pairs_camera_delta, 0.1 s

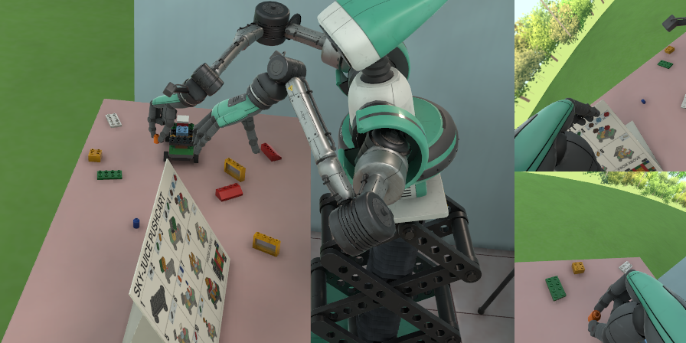R -254 -93 2104, -25 88 39, -72 -44 53, 3, tips 15 33 124, 16 59 125, 7 44 66, -10 41 59, -21 41 54. L -62 -53 1713, -8 82 57, 100 10 0, 96, tips 15 12 123, 21 -106 124, 4 -106 125, -12 -107 122, -28 -104 102. Base. Camera 1251, 8 -82 -57

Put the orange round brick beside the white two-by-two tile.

R: position x=+22 y=-31 z=+35 rotation rx=-0.7 ry=+8.7 rz=+5.3 grip=-3 thumb thumb_x=+1 thumb_y=+7 thumb_z=-2 index index_x=+1 index_y=-7 index_z=-2 middle middle_x=+0 middle_y=+0 middle_z=+0 ring ring_x=+0 ring_y=+0 ring_z=+0 little little_x=+0 little_y=-1 little_z=+1 | L: position x=+0 y=-1 z=+0 rotation rx=+0.0 ry=+0.0 rz=+0.1 | base forward=+0 left=+0 turn_left=+0.0
